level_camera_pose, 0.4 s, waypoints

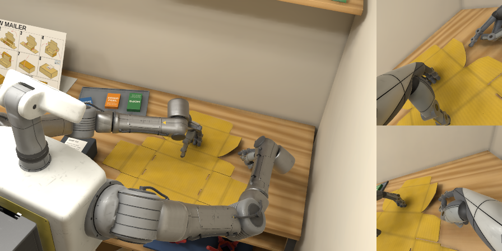R 254 1277 1228, -77 63 13, 42 33 85, 0, tips 27 86 101, 31 118 131, 5 44 69, -11 41 63. L 83 1281 1299, -4 98 -22, -48 -21 -85, 90, tips 10 2 133, 25 -105 135, 6 -103 135, -11 -105 131. Base. Camera 2111, 4 67 74, 100 -6 0
R564819557423563513542533585000t500500500i500500500m500500500r500500500 L521820575496598478452479415090t500500500i500500500m500500500r500500500 B500500500

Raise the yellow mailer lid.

R563820557421559516546541579000i500501500 L520825573494596472452473417097i500501500m504486502r500499500
